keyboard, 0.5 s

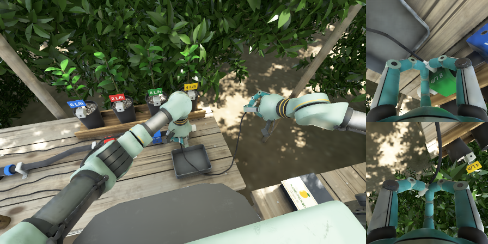R 267 476 467, -31 65 70, -63 -69 36, 6, tips 0 -13 132, 8 7 131, -4 9 132. L -12 644 410, 0 100 0, -100 0 8, 6, tips 0 13 133, 7 -8 132, -4 -9 132. Base. Camera 684, 0 78 63, 100 0 0

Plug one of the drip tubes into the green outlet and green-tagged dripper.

R> a81 f4 s9 k7 q15 l12 x6 L> d3 r28 s15 z29 thumb 0 30 14 index 32 -17 20 middle -35 -18 21 B 1 0 0.0
